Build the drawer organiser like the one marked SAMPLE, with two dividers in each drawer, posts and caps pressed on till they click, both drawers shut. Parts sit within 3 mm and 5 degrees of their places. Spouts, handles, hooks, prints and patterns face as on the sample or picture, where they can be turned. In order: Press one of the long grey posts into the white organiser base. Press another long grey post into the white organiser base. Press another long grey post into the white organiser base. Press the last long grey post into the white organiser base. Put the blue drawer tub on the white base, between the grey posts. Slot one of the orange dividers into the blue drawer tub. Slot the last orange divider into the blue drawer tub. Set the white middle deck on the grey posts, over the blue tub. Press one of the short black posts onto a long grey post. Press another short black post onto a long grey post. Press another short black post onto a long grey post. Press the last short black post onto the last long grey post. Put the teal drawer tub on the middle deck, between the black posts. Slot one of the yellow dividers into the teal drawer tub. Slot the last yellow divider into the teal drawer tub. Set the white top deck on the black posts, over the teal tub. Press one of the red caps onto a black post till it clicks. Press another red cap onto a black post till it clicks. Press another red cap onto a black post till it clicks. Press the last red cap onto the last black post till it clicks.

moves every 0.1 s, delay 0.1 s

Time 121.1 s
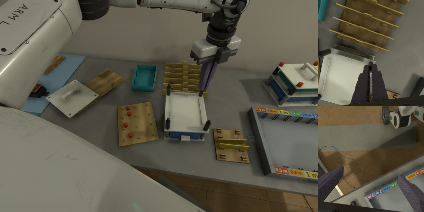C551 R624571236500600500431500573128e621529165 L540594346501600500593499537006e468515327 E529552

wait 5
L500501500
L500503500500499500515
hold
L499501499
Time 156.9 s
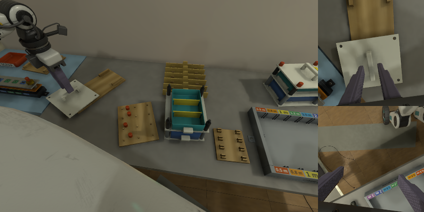C551 R624571236500600500431500573128e621529166 L409606356500600500581500441032e374538289 E529552

L500514501
L500509500
L500504500
hold
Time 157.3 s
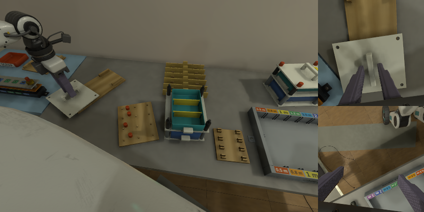C551 R624571236500600500431500573128e621529166 L408612355500600500580500441032e374538289 E529552

hold
L500500500500500500468
hold
hold
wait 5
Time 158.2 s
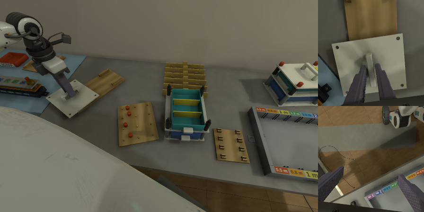C551 R624571236500600500431500573128e621529166 L408612356500600500580500441013e374538289 E529552

hold
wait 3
L500491500
L501480500
L505466498500501500500e501503500
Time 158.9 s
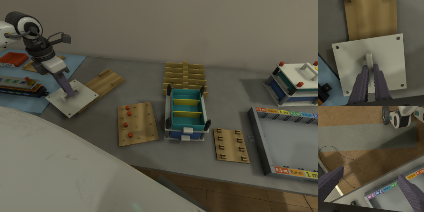C551 R624571236500600500431500573128e621529165 L408611355500600500581500441012e374538289 E529552

L510455496500503500500
L521451493500506500500
L532454488499509500500
L543463484499511500500
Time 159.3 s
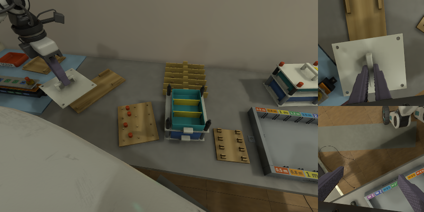C551 R624571236500600500431500573128e621529166 L414592354500600501577500437012e375537290 E529552

L551473482500513500500
L555483481500514500500
L557491479499515500500
L558496479499515499500e521478525
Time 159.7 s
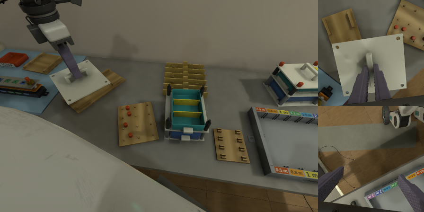C551 R624571236500600500431500573128e621529166 L432580347499600501566501425012e380531298 E529552

L558499479499515499500
L558500479500515499500
L559501479500516499500
L559501479499516499500
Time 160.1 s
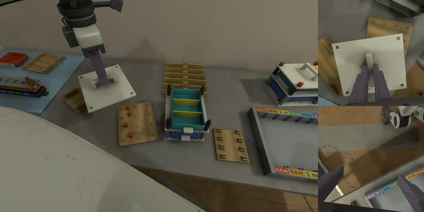C551 R624571236500600500431500573128e621529166 L460578336499600501544501410012e391521310 E529552

L559501479499515499500
L559500479500515499500e550480524
L559500479500515499500e553481520
L558500480500515498500e554486516
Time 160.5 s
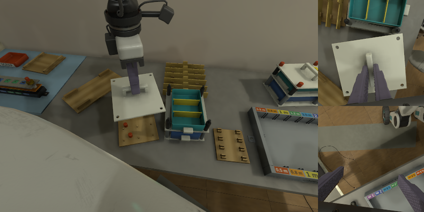C551 R624571236500600500431500573128e621529166 L486579327498600501522501402012e412512322 E529552

L555501481499514498500e553491512
L547501484499512499500e547492507
L538500487500510499500
L526500491500507499500
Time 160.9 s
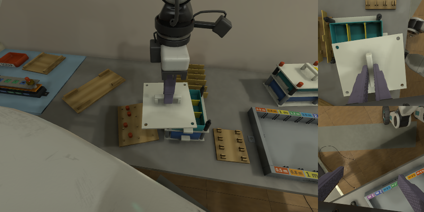C551 R624571236500600500431500573128e621529166 L509579318499600500501500400012e435507328 E529552

L516500495500504499500
L508500498
hold
hold
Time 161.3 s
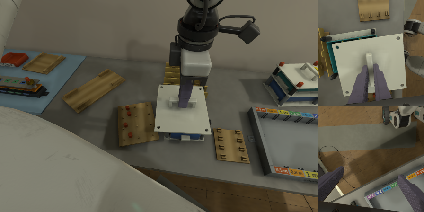C551 R624571236500600500431500573128e621529166 L517579315500600501493500400012e443506328 E529552

hold
hold
L504499508
L509499516
L513501523
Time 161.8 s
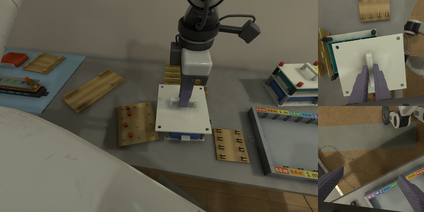C551 R624571236500600500431500573128e621529166 L517579316500600500493500400012e443506328 E529552

L514504526
L512508522
L508512515
L504514507
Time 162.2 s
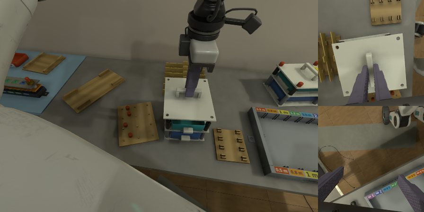C551 R624571236500600500431500573128e621529165 L523581327499600500493500400012e448509329 E529552

L501515502
L500512500
L500508500
L500504500
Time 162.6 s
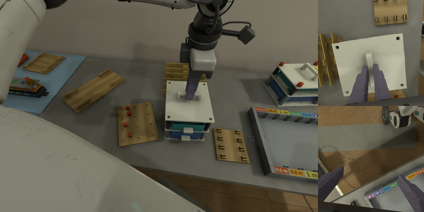C551 R624571236500600500431500573128e621529165 L524587329500600500493500400012e449512330 E529552

hold
hold
L500504500
L500508500
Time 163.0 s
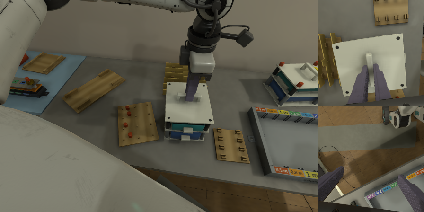C551 R624571236500600500431500573128e621529166 L524588329500600500493500400012e449513330 E529552

L500506500
hold
L500500500
hold
L500500500500500500519
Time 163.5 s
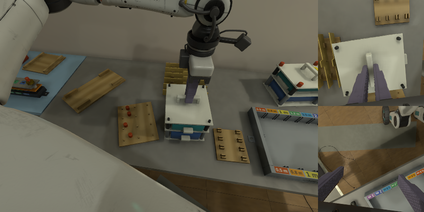C551 R624571236500600500431500573128e621529166 L524591329500600500493500400012e450514330 E529552

hold
hold
hold
L499499500
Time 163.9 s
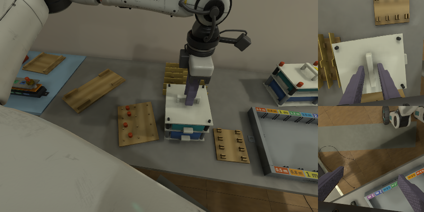C551 R624571236500600500431500573128e621529166 L524590329500600500493500400031e450514330 E529552

L499493500
L497485499500500500496
L486482495e486488497
L473484490500499500500
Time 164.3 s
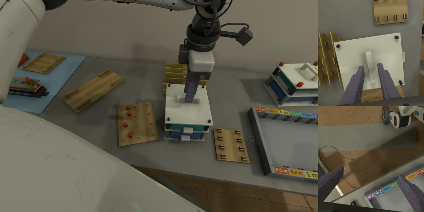C551 R624571236500600500431500573128e621529166 L523586328500600500493500400031e449512330 E529552

L458488485
L448493481499498500500
L444498480
L444503480499498501500
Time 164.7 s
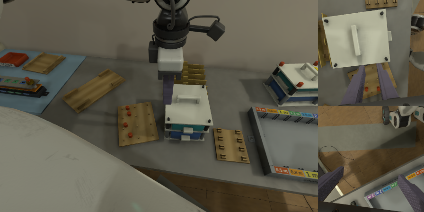C551 R624571236500600500431500573128e621529166 L503582322501600501496501400027e431510328 E529552

L447513481
L451525482499499501500e454517483
L460537486
L473543490500499501500
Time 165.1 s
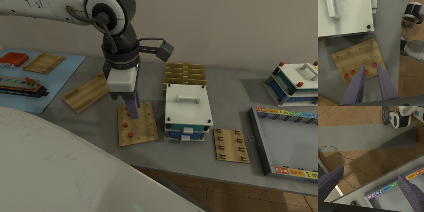C551 R624571236500600500431500573128e621529166 L481590314501600500498500400027e408516322 E529552

L484541494
L493535497
L498525499
L499515500
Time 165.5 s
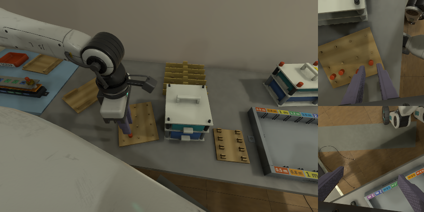C551 R624571236500600500431500573128e621529166 L475607311500600500498500400027e401524319 E529552

L500507500
L500502500
hold
hold
L500505500
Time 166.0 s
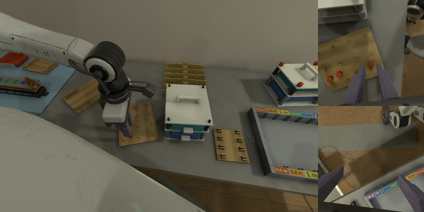C551 R624571236500600500431500573128e621529166 L474610311500600500499500400027e401526320 E529552

L501511501
L500515501e505501503
L500517500
L500514499
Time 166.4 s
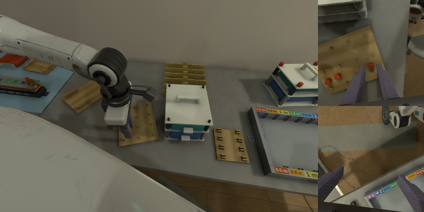C551 R624571236500600500431500573128e621529166 L475613312500600500499500400027e403527321 E529552

L500509500
L500504501
hold
hold
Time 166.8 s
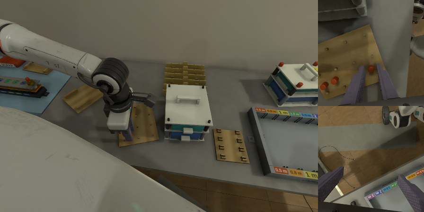C551 R624571236500600500431500573128e621529165 L474619311500600500499500400027e404529321 E529552

L500500500500500500473
hold
hold
hold
hold
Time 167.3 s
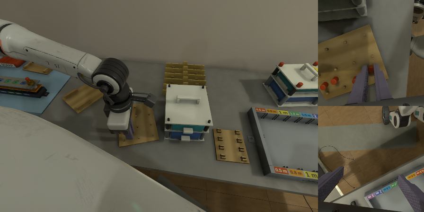C551 R624571236500600500431500573128e621529165 L474619312500600500499500400014e404529321 E529552

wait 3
L500492500
L500482500
L500470499
L502460500
